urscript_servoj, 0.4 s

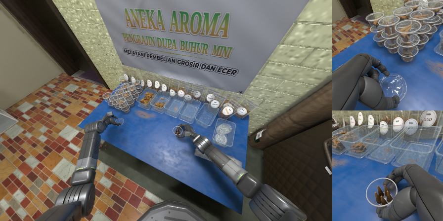R joints 58 13 -59 58 -160 13 -106, 651 20 311, 8 69 -72, 99 -12 0, 44, tips 15 15 124, 24 75 125, 6 73 125, -10 42 56, -22 42 51. L joints 44 21 13 67 20 -44 32, 669 459 359, 30 -29 -91, -71 -70 -1, 32, tips 16 -14 124, 16 -77 125, 6 -45 63, -10 -42 56, -22 -41 51. Torso joints 21. Camera 323 15 1027, 57 13 -81, 13 -99 -7
servoj([1.0057, 0.2226, -1.0276, 1.0105, -2.7875, 0.2323, -1.8528]) # right
rq_move(139) # right
set_thumb([0.015, 0.015, 0.124]) # right
set_index([0.024, 0.075, 0.125]) # right
set_middle([0.006, 0.073, 0.125]) # right
set_ring([-0.010, 0.042, 0.056]) # right
set_little([-0.022, 0.042, 0.051]) # right
servoj([0.7641, 0.3687, 0.2300, 1.1709, 0.3508, -0.7654, 0.5498]) # left
rq_move(171) # left
set_thumb([0.016, -0.014, 0.124]) # left
set_index([0.016, -0.077, 0.125]) # left
set_middle([0.006, -0.045, 0.063]) # left
set_ring([-0.010, -0.042, 0.056]) # left
set_little([-0.022, -0.041, 0.051]) # left
set_torso([0.021])

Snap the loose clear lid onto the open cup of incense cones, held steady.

servoj([1.0056, 0.2212, -1.0273, 1.0089, -2.7893, 0.2323, -1.8524]) # right
rq_move(177) # right
set_thumb([0.016, 0.027, 0.123]) # right
set_index([0.023, 0.068, 0.124]) # right
set_middle([0.006, 0.069, 0.124]) # right
set_ring([-0.011, 0.043, 0.056]) # right
servoj([0.6978, 0.2943, 0.1445, 1.3800, 0.3399, -0.8661, 0.5350]) # left
rq_move(212) # left
set_thumb([0.016, -0.022, 0.123]) # left
set_index([0.016, -0.068, 0.124]) # left
set_ring([-0.010, -0.043, 0.056]) # left
set_little([-0.021, -0.041, 0.052]) # left
